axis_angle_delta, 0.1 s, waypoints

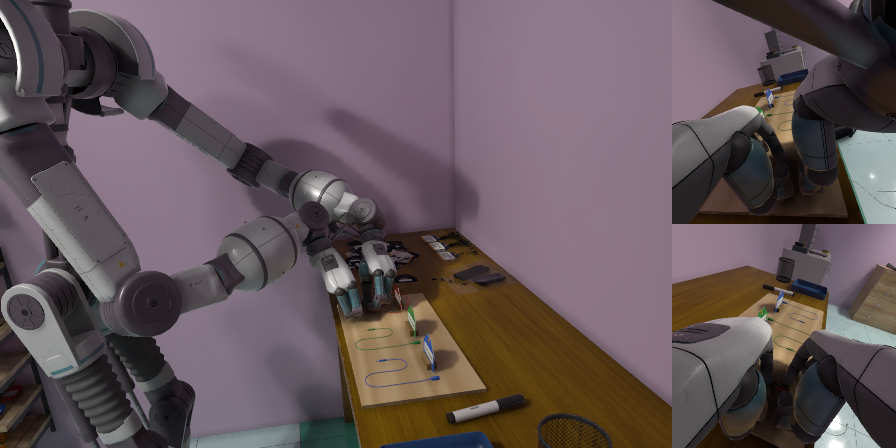R 572 66 7, 29 11 -95, 20 -98 -5, 3, tips 24 42 133, 27 75 135, 8 54 93. L 608 77 9, -18 -28 -94, -48 86 -16, 0, tips 25 -48 133, 28 -66 136, 9 -56 79. Base. Camera 622 -949 535, -8 96 -28, 99 6 -8

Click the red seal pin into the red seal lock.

right position: 0.0 0.0 -0.1; rotation: 0.05 -0.07 -1.00 0.9; gripper: 0.2; thumb: 0.0 0.0 0.1; index: 0.0 0.0 0.1; middle: 0.0 0.0 0.0
left position: -0.1 -0.1 -0.1; rotation: -0.35 0.94 0.03 0.6; thumb: 0.1 -0.8 -0.4; index: 0.1 0.9 -0.5; middle: 0.0 0.0 0.0
base: 0.0 0.0 0.0
